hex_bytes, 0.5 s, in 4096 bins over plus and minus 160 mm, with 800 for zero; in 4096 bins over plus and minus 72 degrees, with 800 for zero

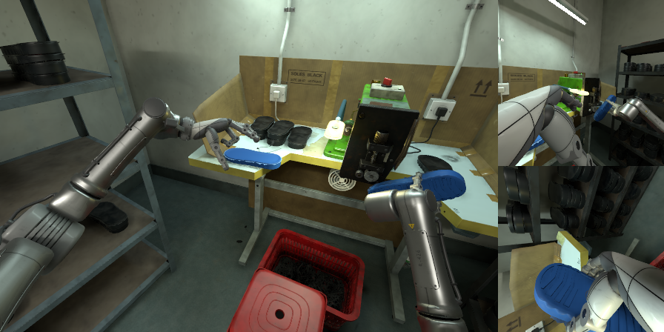R 546 431 547, 64 -21 74, 57 78 -26, 84, tips 10 0 134, 25 100 135, 6 101 135, -11 104 131. L -23 309 563, 68 65 -32, -68 40 -62, 104, tips 9 10 133, 25 -111 135, 7 -113 136, -11 -43 71. Base. Head 0 32. Camera 1279, 0 54 84, 100 0 0

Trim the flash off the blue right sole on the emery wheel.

76563F4A29157BF77A5567F38008008008008008008008008008008008037A481A7EF7F67E2000800800800800800800800800800800800800800800800800800
